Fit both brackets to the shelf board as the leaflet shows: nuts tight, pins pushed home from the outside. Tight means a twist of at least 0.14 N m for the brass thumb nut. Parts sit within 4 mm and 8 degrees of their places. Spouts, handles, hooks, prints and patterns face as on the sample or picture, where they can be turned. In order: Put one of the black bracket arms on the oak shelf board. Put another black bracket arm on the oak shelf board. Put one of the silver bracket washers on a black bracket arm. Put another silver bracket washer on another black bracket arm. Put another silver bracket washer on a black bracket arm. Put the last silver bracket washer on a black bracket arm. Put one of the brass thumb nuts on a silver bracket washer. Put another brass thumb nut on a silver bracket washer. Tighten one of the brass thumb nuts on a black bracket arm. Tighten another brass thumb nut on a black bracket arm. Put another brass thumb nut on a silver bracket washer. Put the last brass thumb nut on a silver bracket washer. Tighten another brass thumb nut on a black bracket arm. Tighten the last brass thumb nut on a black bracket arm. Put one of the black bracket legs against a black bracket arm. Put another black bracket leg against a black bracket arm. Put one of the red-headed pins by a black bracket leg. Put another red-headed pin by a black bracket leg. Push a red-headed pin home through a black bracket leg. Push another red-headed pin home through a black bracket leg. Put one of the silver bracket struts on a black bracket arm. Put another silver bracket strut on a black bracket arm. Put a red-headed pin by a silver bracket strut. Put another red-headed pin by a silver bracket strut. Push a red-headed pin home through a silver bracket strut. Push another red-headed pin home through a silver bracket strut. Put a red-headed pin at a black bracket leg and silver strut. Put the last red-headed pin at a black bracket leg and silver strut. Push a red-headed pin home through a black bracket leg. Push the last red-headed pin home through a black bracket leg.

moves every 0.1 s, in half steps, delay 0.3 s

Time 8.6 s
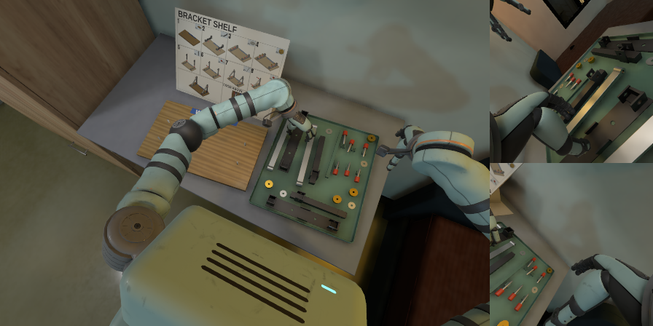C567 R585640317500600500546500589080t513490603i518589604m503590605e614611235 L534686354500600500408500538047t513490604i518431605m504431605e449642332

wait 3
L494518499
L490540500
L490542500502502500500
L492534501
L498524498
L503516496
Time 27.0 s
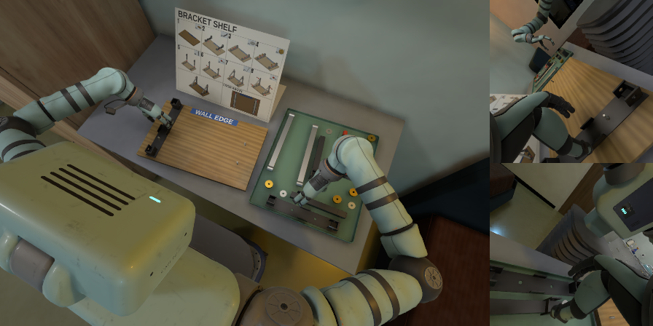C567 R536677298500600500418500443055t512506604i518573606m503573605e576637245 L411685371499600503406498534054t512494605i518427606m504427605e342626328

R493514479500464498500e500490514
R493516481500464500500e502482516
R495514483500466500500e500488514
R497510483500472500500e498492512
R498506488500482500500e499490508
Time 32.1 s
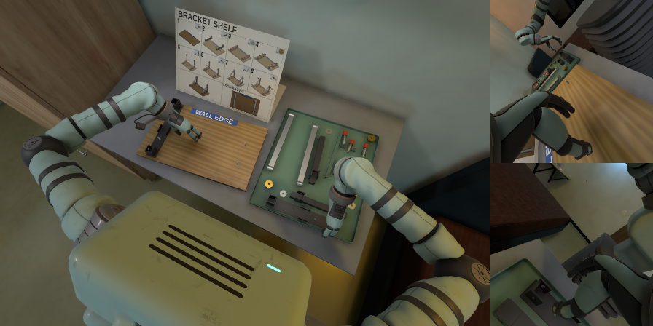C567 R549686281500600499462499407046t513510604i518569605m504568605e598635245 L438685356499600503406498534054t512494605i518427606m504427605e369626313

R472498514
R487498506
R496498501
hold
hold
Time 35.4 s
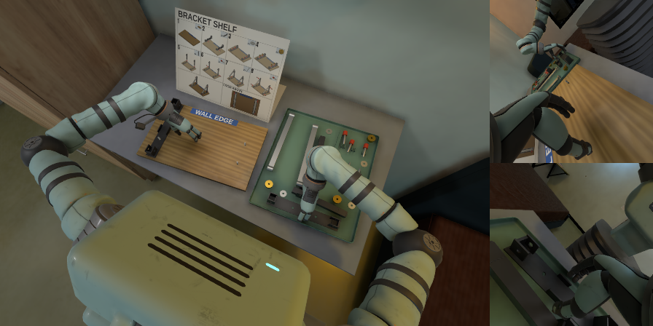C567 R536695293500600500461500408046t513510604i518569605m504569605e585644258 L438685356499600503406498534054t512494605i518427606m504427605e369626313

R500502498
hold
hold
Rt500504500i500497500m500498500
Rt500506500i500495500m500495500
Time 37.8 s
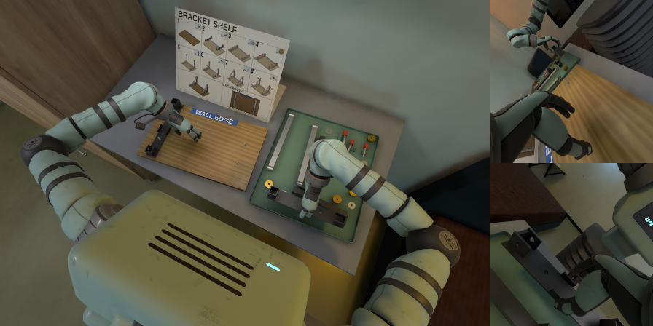C567 R535681292500600500458500409034t512516604i517562606m503563606e588636259 L438685356499600503406498534054t512494605i518427606m504427605e369626313

R455494544500536502500
R453496543500538502500
R453496543500538500500
R455496544502538500500
R455498544502538500500
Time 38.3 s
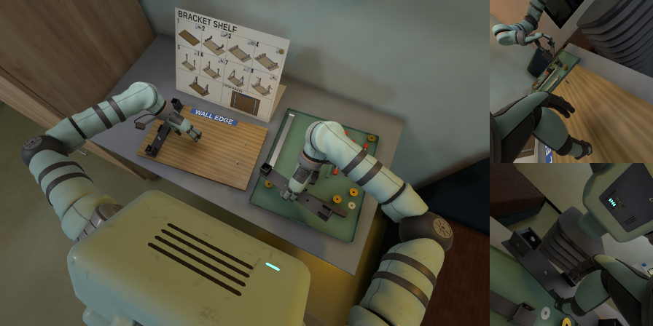C567 R525673303500600499434499425034t512516604i517562606m503563606e584632266 L438685357499600503406498534054t512494605i518427606m504427605e369626313

R455498544502538500500
R455498544502538500500
R455498544502538500500
R455496544502538500500
R455496544502538500500
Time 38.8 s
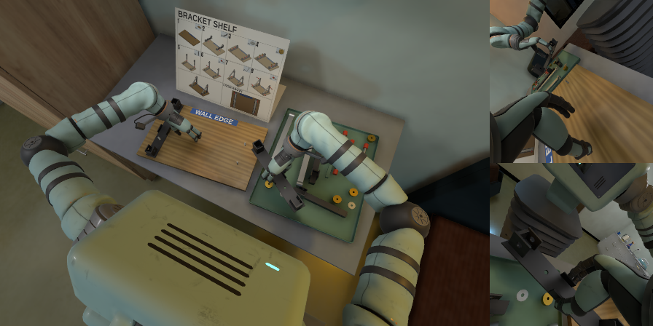C567 R512673315500600499412500453034t512516604i517562606m503563606e576634272 L438685356499600503406498534054t512494605i518427606m504427605e369626313

R455496544502538500500
R455498544504540501500
R455498544504540501500
R453496543502538500500
R453496543502538500500
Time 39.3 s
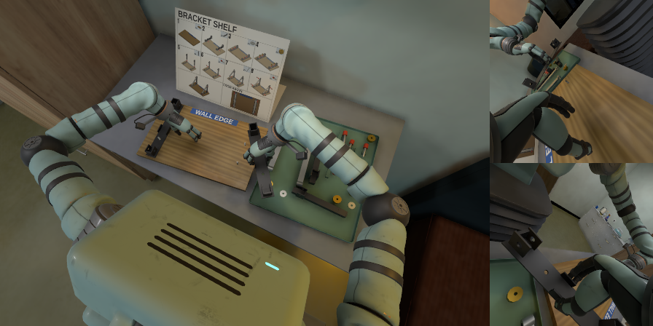C567 R499673328500600499401500487034t512516604i517562606m503563606e568634277 L438685356499600503406498534054t512494605i518427606m504427605e369626313

R455500542502538500500
R460516538502536500500
R467532533502530500500
R481538519502518500500
R493536505502508500500
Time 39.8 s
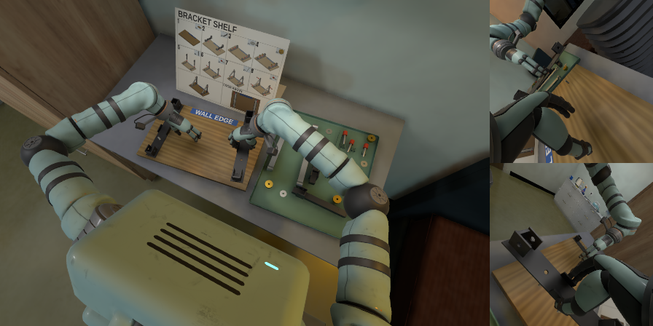C567 R487674340500600499403500522034t512516604i517562606m503563606e558633282 L438685356499600503406498534054t512494605i518427606m504427605e369626313

R498524498
R501510496
hold
hold
hold
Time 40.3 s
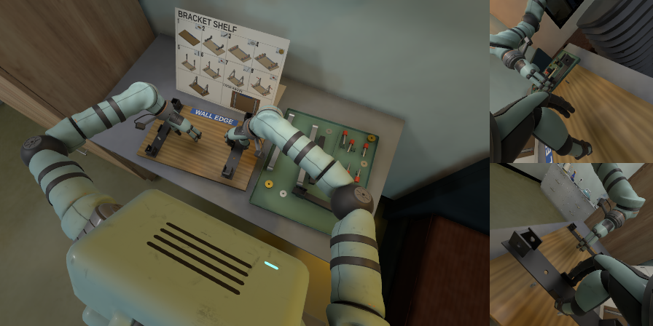C567 R483683344500600499406500534034t512516604i517562606m503563606e552637282 L438685356499600503406498534054t512494605i518427606m504427605e369626313

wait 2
R509510497504502499500
R514522498508502499500
R512522498
R505518497
R500510498
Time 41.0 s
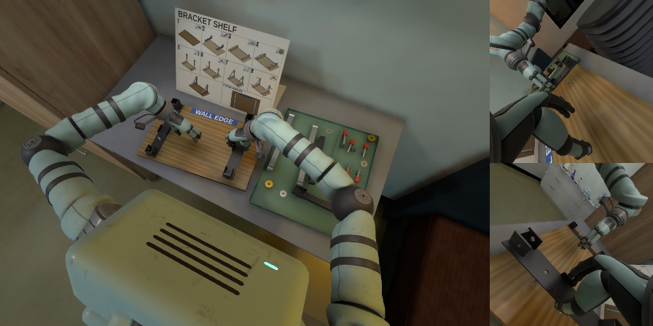C567 R484685344501600501406500534034t512516604i517562606m503563606e552638282 L438685356499600503406498534054t512494605i518427606m504427605e369626313

hold
R501496496
hold
hold
hold
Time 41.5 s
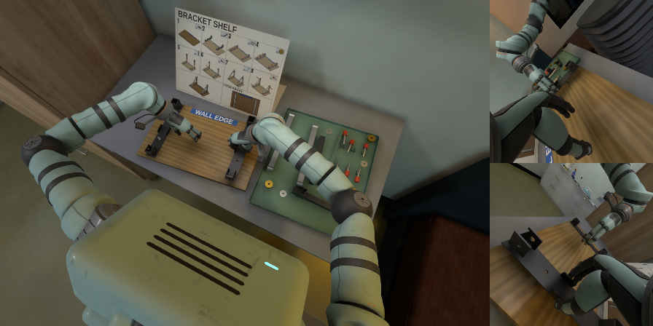C567 R485689345500600503406499534034t512516604i517562606m503563606e553641281 L438685356499600503406498534054t512494605i518427606m504427605e369626313

hold
R500500498t500518496i500489497m501493497
R500506498500500502500
R501508496
R501506496
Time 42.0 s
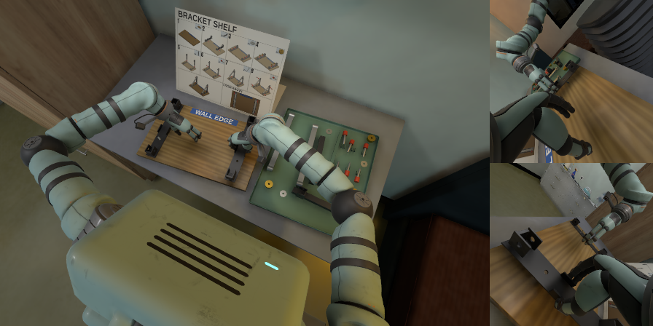C567 R485690345500600503406499534034t512516604i517562606m503563606e553641281 L438685356499600503406498534054t512494605i518427606m504427605e369626313

R501502496
R501500496
hold
hold
hold
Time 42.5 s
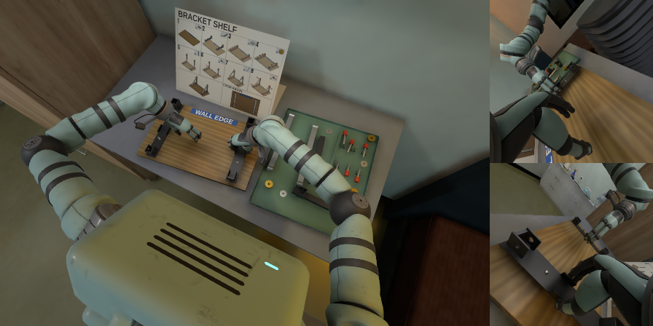C567 R485692345500600503406499534034t512516604i517562605m504563605e552643280 L438685356499600503406498534054t512494605i518427606m504427605e369626313

hold
hold
R500508498498500498500
R500518498496502497500
R498514498t502518496i500489498
R500506498500502498500
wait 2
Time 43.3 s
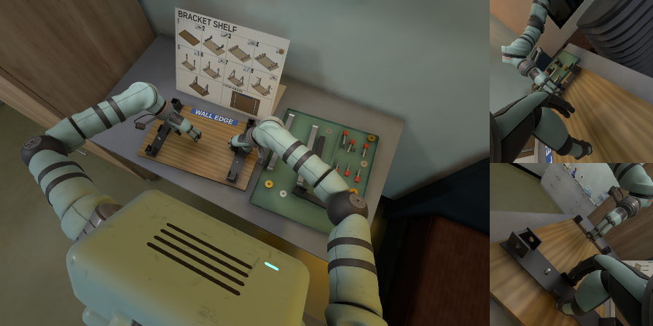C567 R485695345501600501406500535034t512516604i517562605m504563605e550644280 L438685356499600503406498534054t512494605i518427606m504427605e369626313

R501498496
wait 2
Rt501514498i500492499m500495499
Rt500505500i500497500m500498500
Rt500499500i500501500m500501500
Rt500499500i500501500m500501500
Rt500499500i500502500m500502500
Rt500498500i500502500m500503500
Rt500494500i500506500m500506500
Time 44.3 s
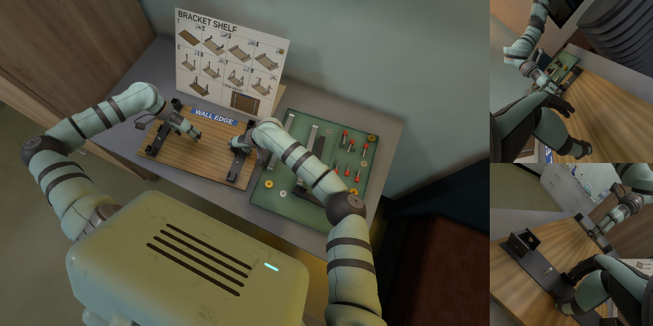C567 R484696345502600501407501536037t512514605i518563605m504564605e550644280 L438685356499600503406498534054t512494605i518427606m504427605e369626313

Rt500493500i500508500m500507500
hold
hold
R501492496t501499500 L503496496
R501470496 L514496488500496500500
R504448499500502500500 L527494480500490500500
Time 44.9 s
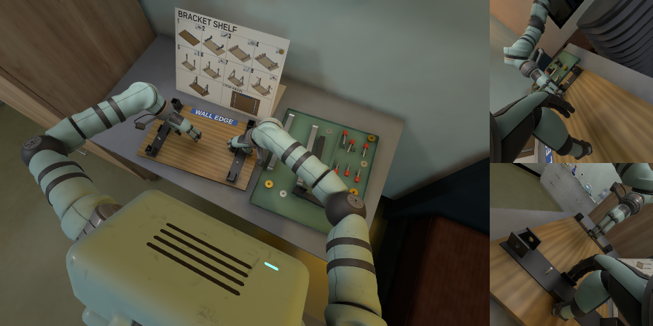C567 R484696345502600501407501536051t512507605i518571605m504571605e550644280 L438685356499600503406498534054t512494605i518427606m504427605e369626313

R516444498500510502500 L540494474500486500500
R531454499500520502500 L552494467500482498500
R544472501500530500500 L556494464500480498500
R552488502500536500500 L556494464500480500500
R555494500502536502500 L556494464500480500500
